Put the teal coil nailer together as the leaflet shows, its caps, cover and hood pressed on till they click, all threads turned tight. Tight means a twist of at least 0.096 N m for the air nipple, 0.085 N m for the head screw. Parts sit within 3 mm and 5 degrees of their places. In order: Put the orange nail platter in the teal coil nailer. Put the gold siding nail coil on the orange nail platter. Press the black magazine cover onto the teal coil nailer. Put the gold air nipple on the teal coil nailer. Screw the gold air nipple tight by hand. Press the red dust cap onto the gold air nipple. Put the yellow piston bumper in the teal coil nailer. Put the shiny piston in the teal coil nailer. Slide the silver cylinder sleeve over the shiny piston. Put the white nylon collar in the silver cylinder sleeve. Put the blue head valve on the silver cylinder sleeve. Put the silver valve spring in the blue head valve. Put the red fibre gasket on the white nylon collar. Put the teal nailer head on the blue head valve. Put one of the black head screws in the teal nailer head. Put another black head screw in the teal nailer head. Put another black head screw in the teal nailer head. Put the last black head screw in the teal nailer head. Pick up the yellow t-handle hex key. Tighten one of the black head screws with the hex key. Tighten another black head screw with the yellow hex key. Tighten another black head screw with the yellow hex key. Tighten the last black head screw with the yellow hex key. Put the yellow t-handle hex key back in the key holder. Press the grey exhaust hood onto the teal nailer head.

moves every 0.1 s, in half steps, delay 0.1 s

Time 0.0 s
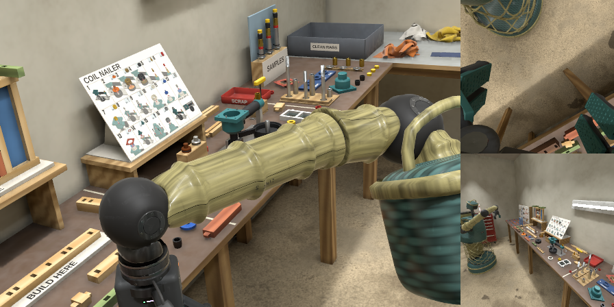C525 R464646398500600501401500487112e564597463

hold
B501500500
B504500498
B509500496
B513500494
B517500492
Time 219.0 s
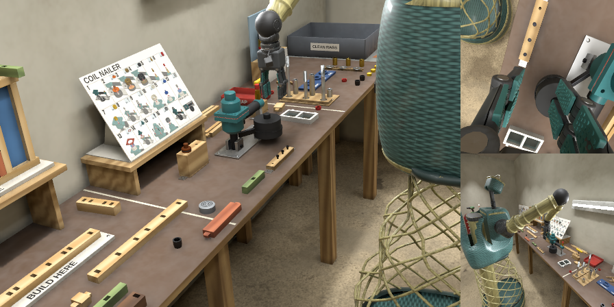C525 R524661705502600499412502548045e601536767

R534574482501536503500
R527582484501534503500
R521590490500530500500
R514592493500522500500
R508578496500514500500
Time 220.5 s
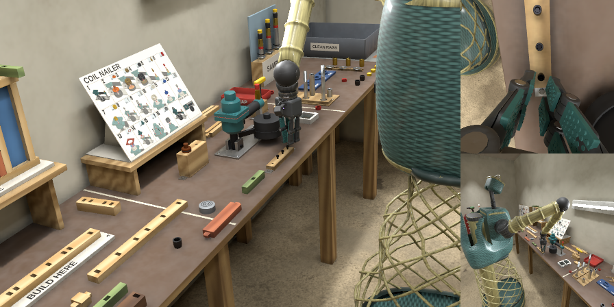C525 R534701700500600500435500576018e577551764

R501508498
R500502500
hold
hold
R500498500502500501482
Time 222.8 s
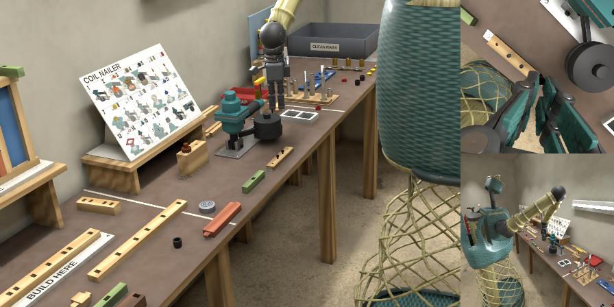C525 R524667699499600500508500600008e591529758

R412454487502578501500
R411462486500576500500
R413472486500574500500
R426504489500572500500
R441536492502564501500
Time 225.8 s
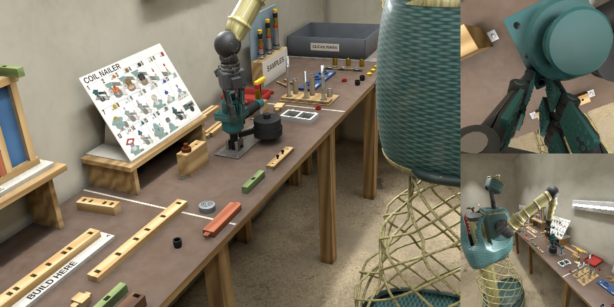C525 R489670697503600502594497535018e563527735

R507478497500498500500
R514460493500492500500
R538472479499482502500
R559504469499472502527
R567530465500466500500
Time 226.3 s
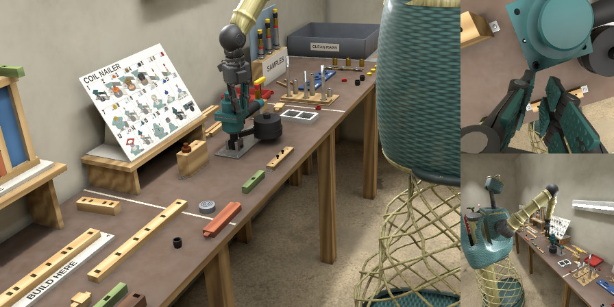C525 R495665694502600502590498544018e567524736

R567542465500464500500
R568546463497464501500
R568544463497464501500
R567544465497466501500
R564550466497466501500
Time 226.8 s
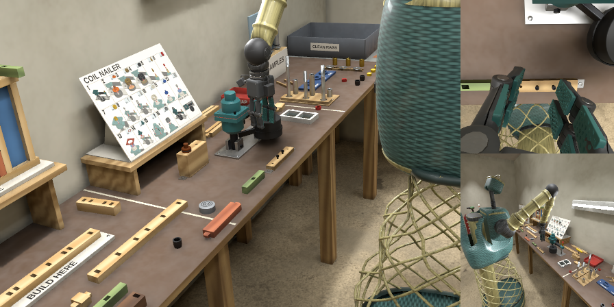C525 R513676685500600501570499571045e566524735

R555556472498466499500
R544562477500468500500
R526560486499478502500
R514550493500490500500e461526476
R507528497e477514484
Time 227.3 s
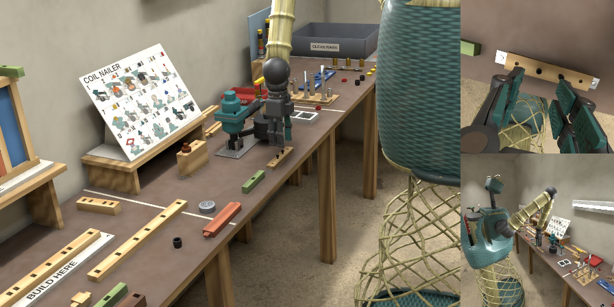C525 R524692679500600500550500587045e556528728

Re492504494
R500500500
hold
R498504499500500500473
R497520498
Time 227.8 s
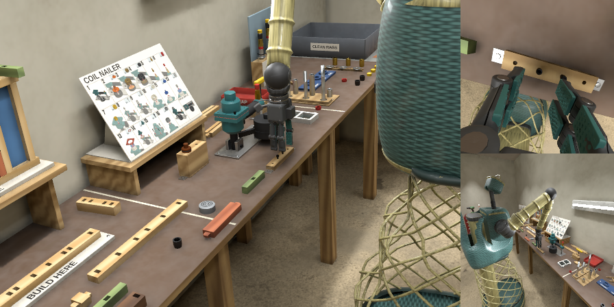C525 R525694678500600500550500587045e553530727

R497538498498500499500
R497544498
R498538499
R501524498
R500508500
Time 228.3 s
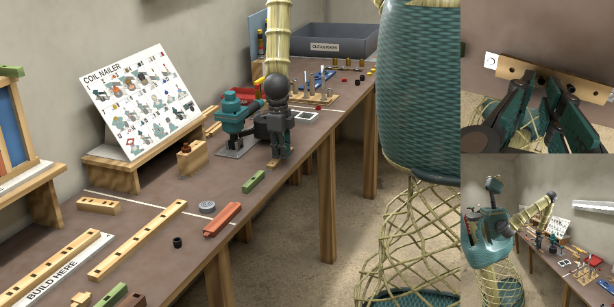C525 R524704678501600500550500587018e547537725

R500502500
hold
R500500500500500500482
hold
hold
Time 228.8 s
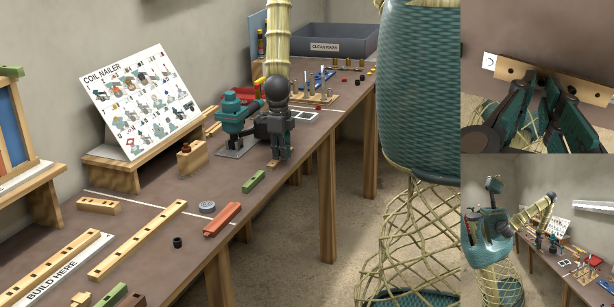C525 R524704678500600500550500587009e546538725

hold
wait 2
R501472498
R498444499500504500500
R496418499500518500500
R493404500500536500500
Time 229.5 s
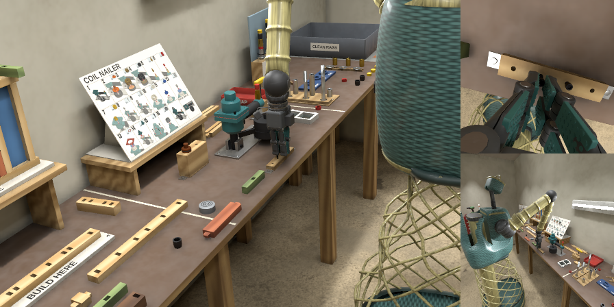C525 R524699678500600500550500586008e550534726

R482398502500556500500
R473400504501572498500
R463404509501582498500
R453408512500586500500
R445418518500586500500e540454479
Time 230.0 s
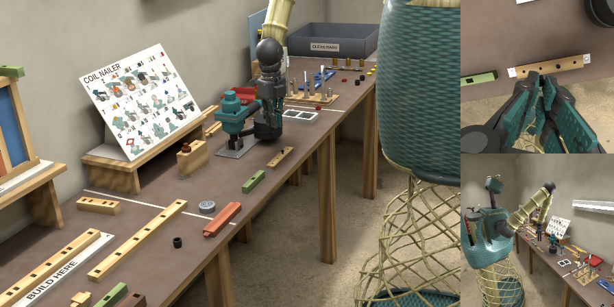C525 R519672679500600500588500548008e568517729

R438428524501586498500e528462473
R428440529501584498500e512472472
R419448535500584500500e499480468
R415458542500582500500
R412466545500578500500
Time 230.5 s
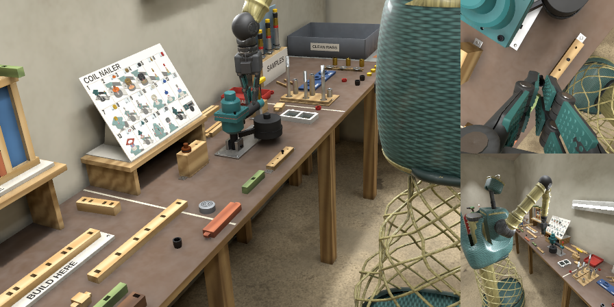C525 R501654686500600499595500470008e574508722

R409472547502572501500
R409478547502566501500
R411494547502552501500
R415514544502536501500
R433548539502520501500
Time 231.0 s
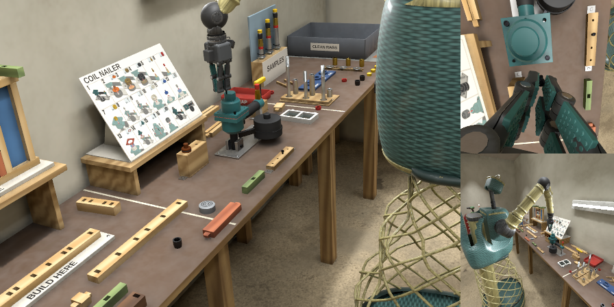C525 R477647699500600499559499419008e566510716

R453572527
R477572513
R493556503
R501530498
hold
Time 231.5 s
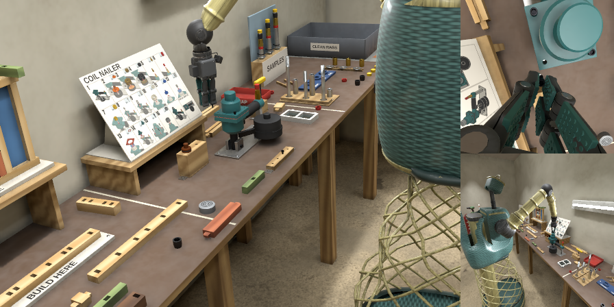C525 R466662705500600500551500414008e553522716

hold
hold
hold
R516508506503500502500
R527514513505500503500
R522518510
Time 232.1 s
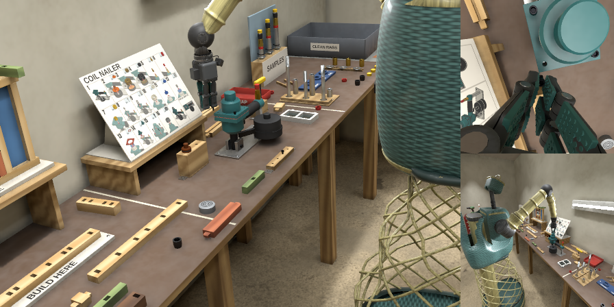C525 R467664706499600501551501414008e553522716

R509520504502500501500
R500516500
R498506499
hold
hold
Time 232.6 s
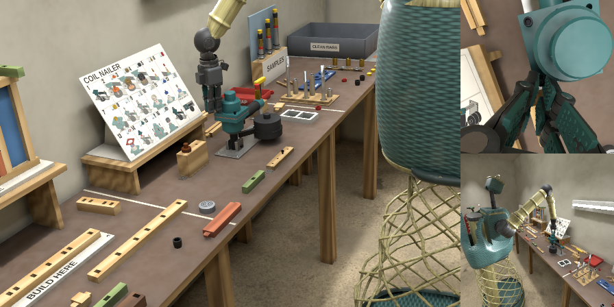C525 R470668707498600502551503414008e552522715

R500510500
R500520500
R500516500
R500504500
hold
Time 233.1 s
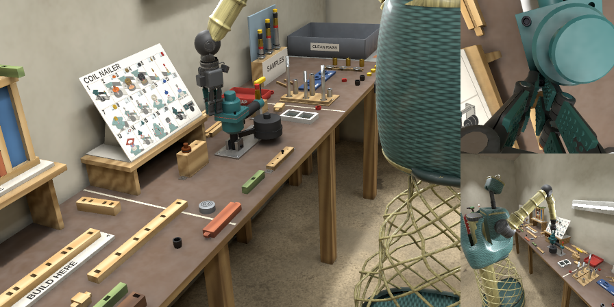C525 R470670707498600503551503414008e551523715

hold
R500504500500500500510
R500504500500500500509
hold
hold
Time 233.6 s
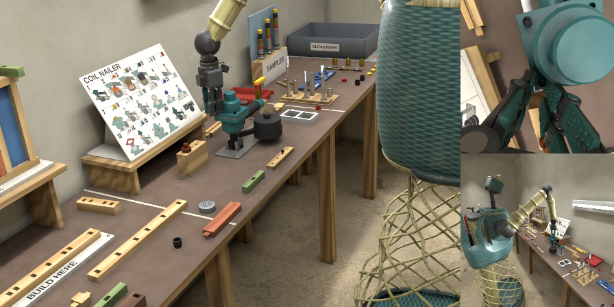C525 R470670707498600503551503414017e551523715

hold
hold
R500478500500498500500
R501448498500494500500
R509418497499478502500
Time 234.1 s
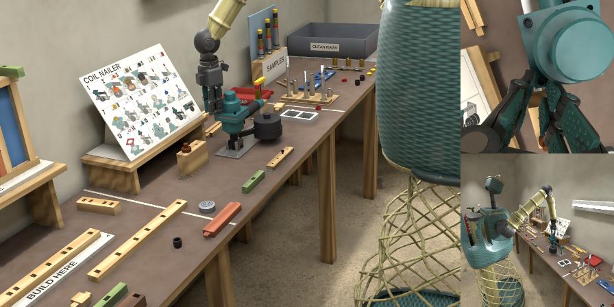C525 R470667707499600502552503415017e552523715

R522408493500458500500
R535416487500438500500
R547436483498422499527
R565462478498416499500
R579486476499416497500e562496555
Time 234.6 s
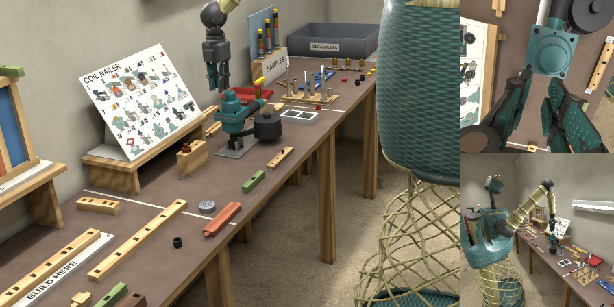C525 R479647704497600501588503452034e569514725

R588508472499420497500e552502549
R590526469499426497500
R592538470498432499500
R592544470498436499500
R589550471499438497500
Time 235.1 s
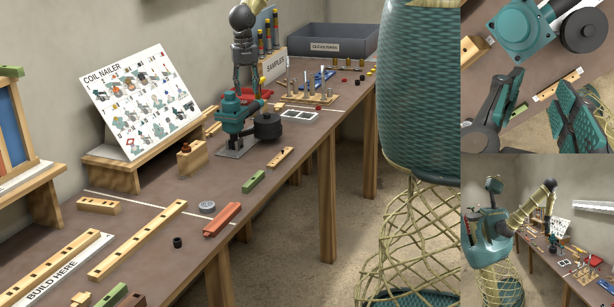C525 R500651697498600500599502514044e582514738

R584556472501436498500
R575564473501434498500
R568572478501432498500
R558582481499430497500
R549590484498430499500
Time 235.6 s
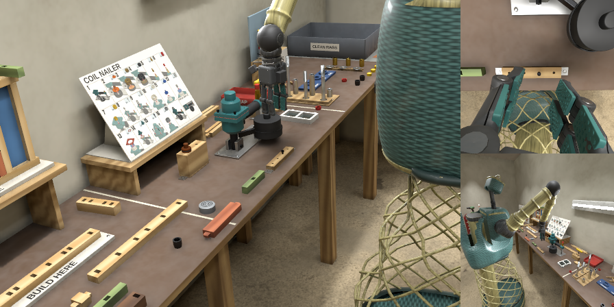C525 R523669690499600500568501573044e582520744

R534594489500444500500
R522592493500458500500
R513576494500476500500
R507556497500492500500
R503528499
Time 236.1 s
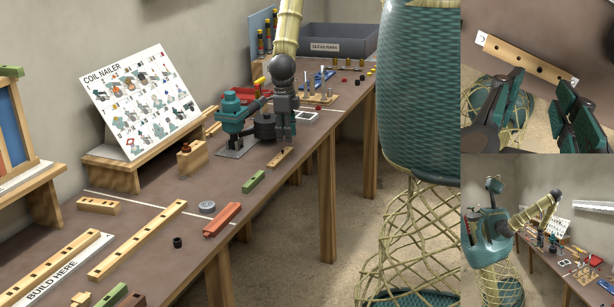C525 R530692688500600500534500594044e566534744

R500508500500500500500
hold
hold
R498520499502500501473
R497540498
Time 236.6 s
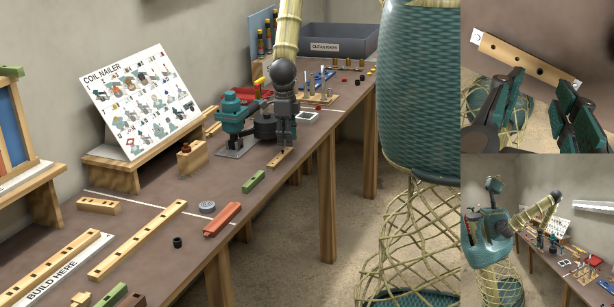C525 R530694688500600500533500594044e564536744

R497544498
R497536498500502500500
R501522498
R501510498
hold
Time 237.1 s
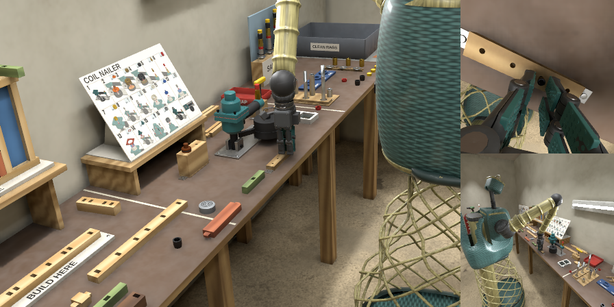C525 R530704687500600500534500594017e556543743

hold
R500498500500500500483
hold
hold
hold
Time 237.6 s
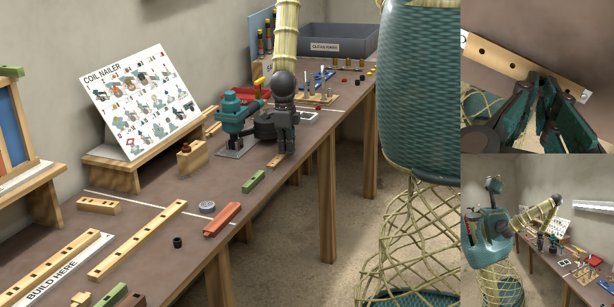C525 R529704687500600500534500594009e556543743

hold
hold
R500470500
R499438502500496500500
R494410506500488500500
R488398514500480500500
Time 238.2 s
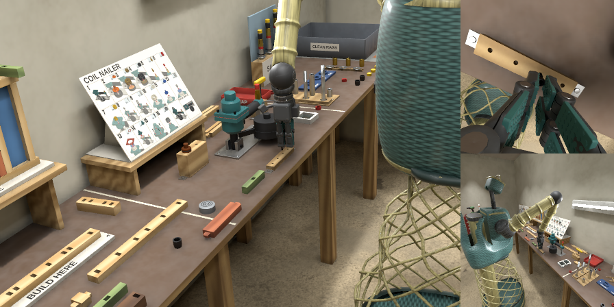C525 R529695688500600500532500595008e561538743

R478398526500474500500
R468402537501472498500
R457412551501470498500
R448420559500470500500
R440432568500470500500
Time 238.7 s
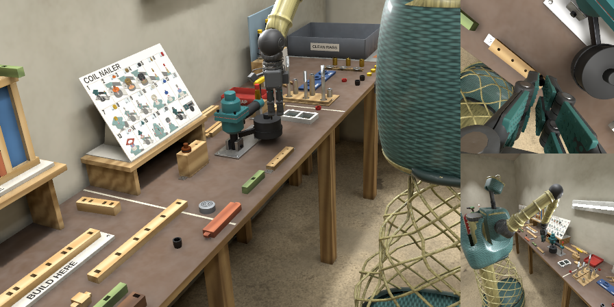C525 R521669697500600500508500600008e583526751

R437444573500472500500
R435456577501472498500
R438474572500474500500
R457506551502482501500
R478534526502490501500
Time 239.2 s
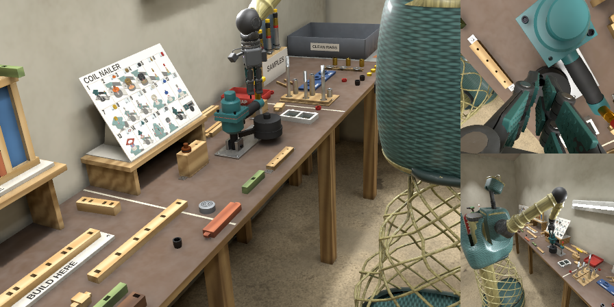C525 R505658716500600499483501599008e594533762

R493530507
R498512499
R501500498
hold
R498502499
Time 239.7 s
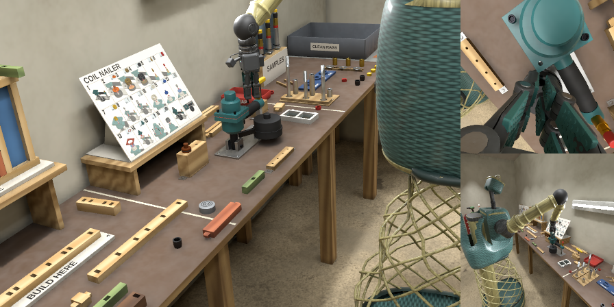C525 R504663718500600500480500598008e591536763

R486508493497500501500
R477516487496500499500
R482522491496500499500
R493522496
R500512500
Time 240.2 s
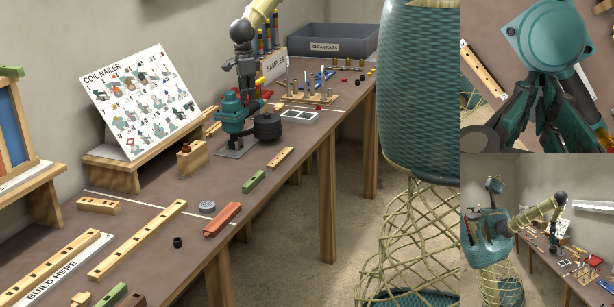C525 R500666717500600497480503598008e587539763

hold
hold
hold
R500510500
R500520500
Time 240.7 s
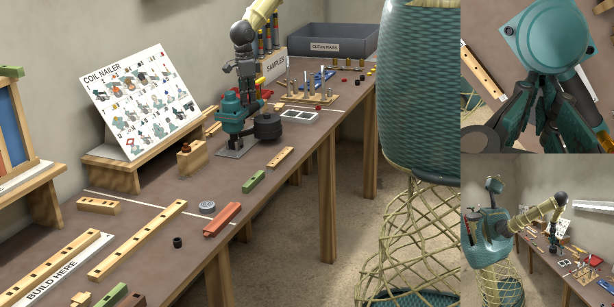C525 R500668717500600497480503598008e587540763

R498516499
hold
hold
R499504502500500500510
R499504502500500500509
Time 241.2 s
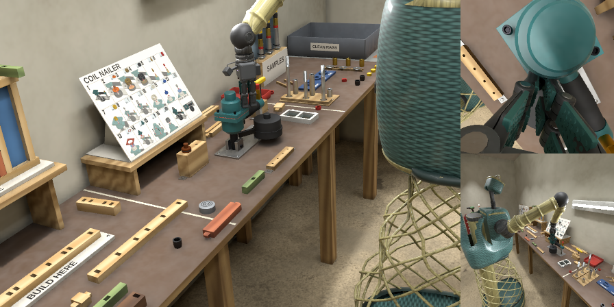C525 R500670716500600497480503598008e586541763

hold
hold
hold
hold
R501476503500504500500
R501452513500508500500
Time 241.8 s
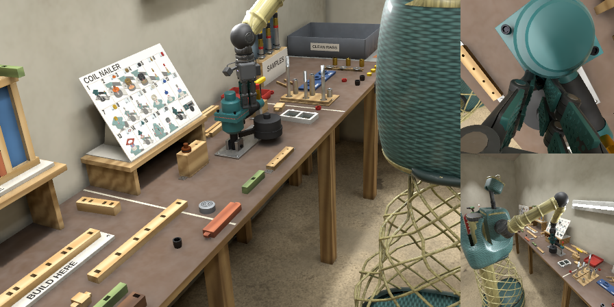C525 R500670717500600497480503598017e586541763

R507446543500526500500
R514458577501546498500
R515476597501564498500
R515488601501574498500
R515494601501580498500
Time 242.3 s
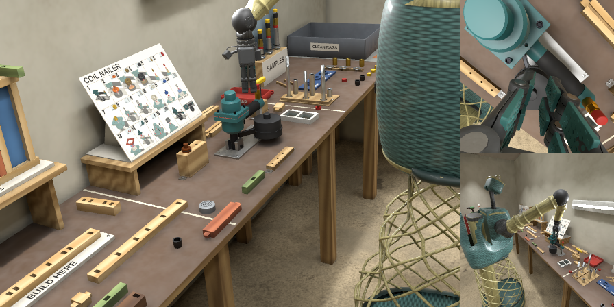C525 R503659731499600497512503599018e598537766

R516494602503582499530
R516494602503582499500e527482499
R516494602503582499500e521482494
R516494602502580497500e517486497
R516492602502580497500e512488496
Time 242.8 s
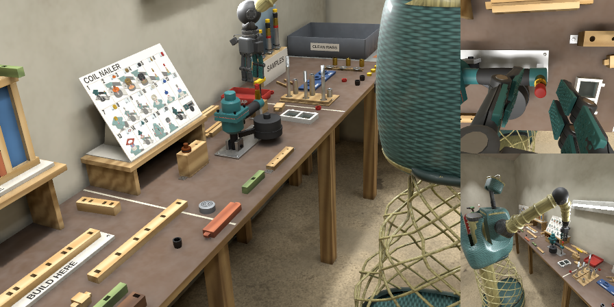C525 R507658759498600499577502564048e608534768

R516492602503582499500e508488496
R516494602503582499500e503492495
R515494601501580498500e496494495
R515496601501578498500
R515512594501570498500
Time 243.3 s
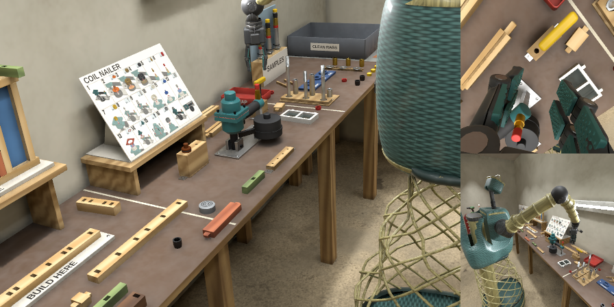C525 R512657787499600500600501493048e610532768

R513530581501560498500
R509542552501538498500
R503544524503516499500
R501528506
R499506497502500501500
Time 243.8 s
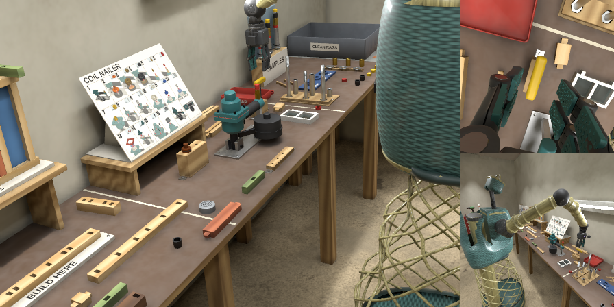C525 R515665805500600500587499450048e606537769

hold
hold
R500518500494498501489
R498536503488496499500
R499550504
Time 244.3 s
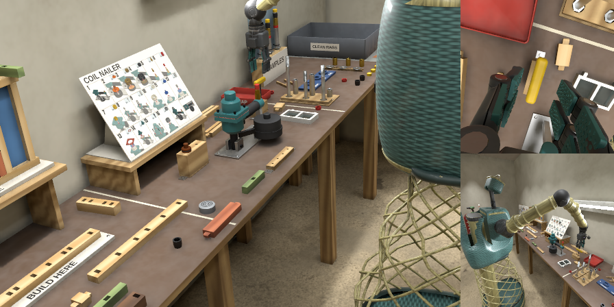C525 R514666805500600499587500450048e606539770

R498550503497498501500
R499542497
R501530496
R499516497
R500508500
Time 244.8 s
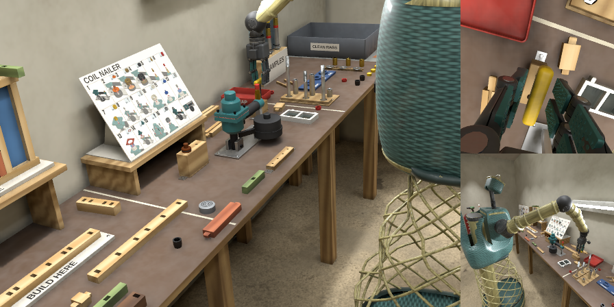C525 R514679806500600495588497452037e603547774

R500502500
R499498497500500500463
hold
hold
hold
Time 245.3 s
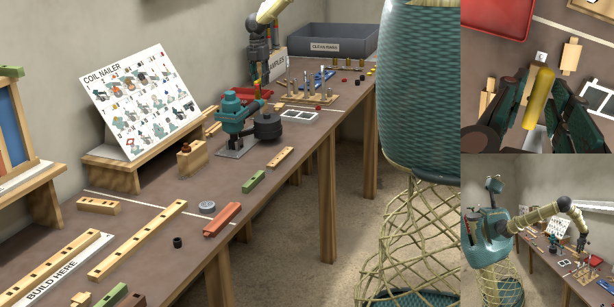C525 R514680805500600495588497452025e602548774

hold
hold
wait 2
R500472500
R499442497
R498412492500492500500e524458485
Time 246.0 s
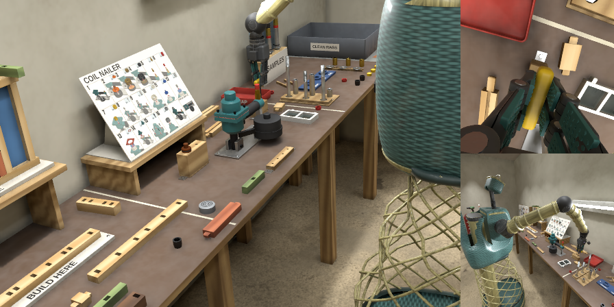C525 R514679806500600494588497452017e603547774

R495404482500480500500e528456483
R487418465500452500500e524470489
R480442451500426500500
R478462447500414500500
R481474449500412500500
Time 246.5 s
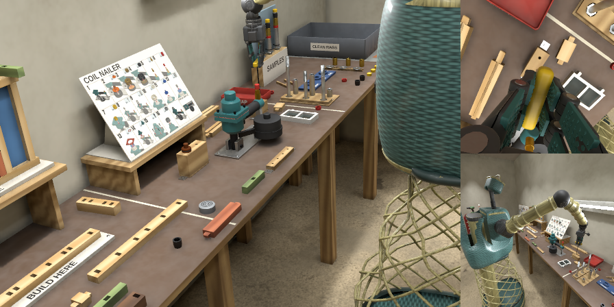C525 R512657799501600495599498483017e610538771

R483480450500412500500
R483482453500412500500
R482482455500412500500
R481482456499412502500e501506503
R482482455499412502500
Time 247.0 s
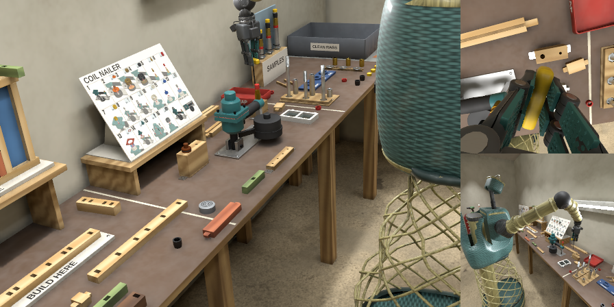C525 R507652787505600498579497561017e611541773

R483482453499412502500
R484482456500412500500
R484484456499412502500
R484482456499412502500
R482482455499412502500
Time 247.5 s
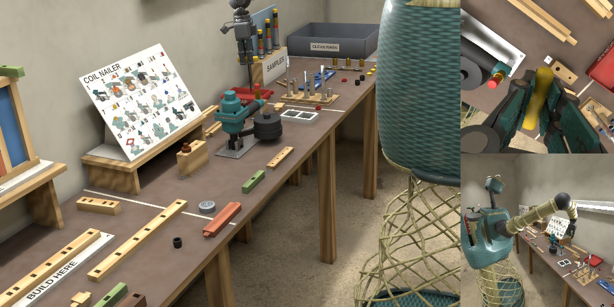C525 R502647775504600502509498600017e611543774

R482480455499412502500
R482482455500412500500
R484482456500412500500
R482482455497412501500
R482482455497412501500
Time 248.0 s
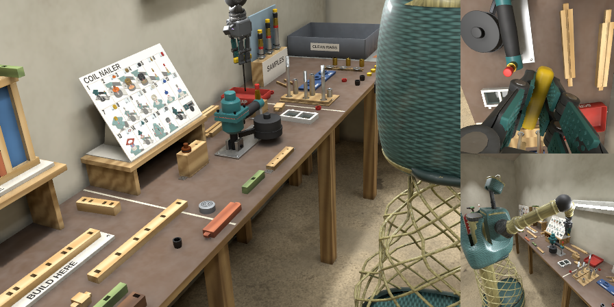C525 R497643763501600503433498574017e609546775

R482484455497412501500
R482482455498412499500
R484482456498412499500
R484482456498412499500e483502496
R482482455499412502500
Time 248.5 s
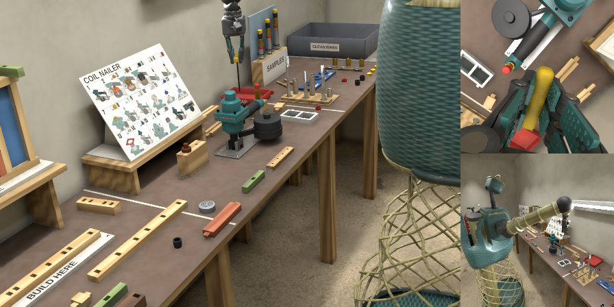C525 R493638751500600502400500501017e606548776

R482482455499412502500
R482482455498412499500
R482482455498412499500
R482482455500410500500
R483482453500412500500
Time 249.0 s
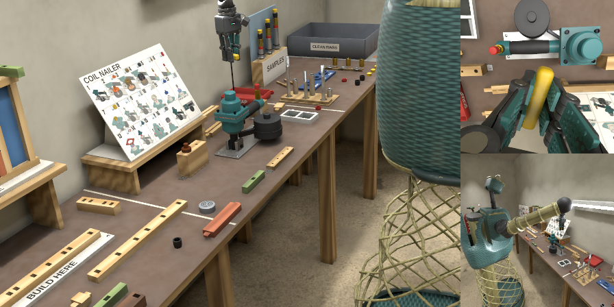C525 R488633739499600500431500427017e600550775

R483484450500412500500
R481496446500414500500
R479510448501420498500
R485528461501444498500
R490538479500470500500
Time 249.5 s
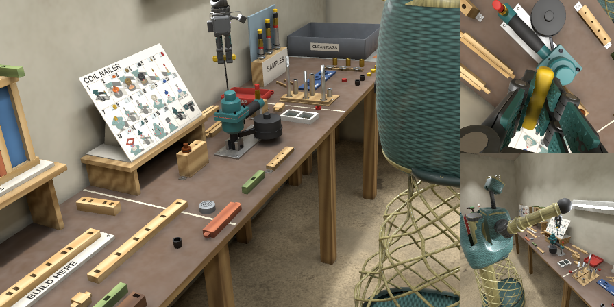C525 R483631726500600500505500400017e591552772

R498528492497488501500
R501510498
hold
hold
hold
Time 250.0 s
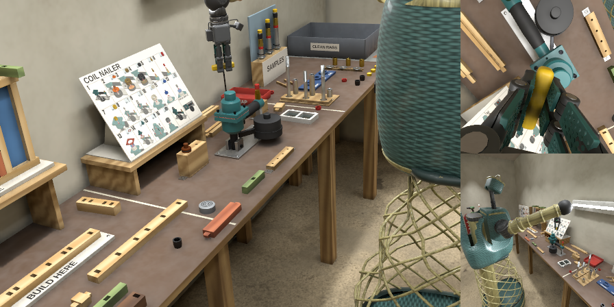C525 R482637724500600500518500402017e589555772

hold
R501498503
R500498507
hold
hold
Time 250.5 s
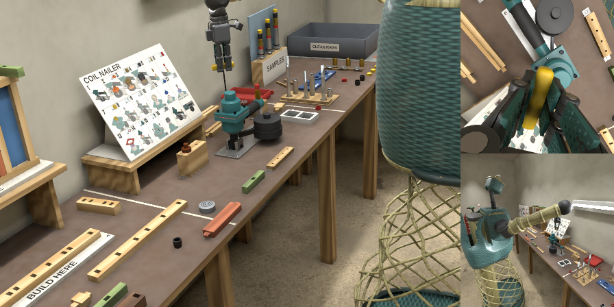C525 R482637724500600500518500402017e589555772

hold
R501506498
R501510498
R500512500
R500510500
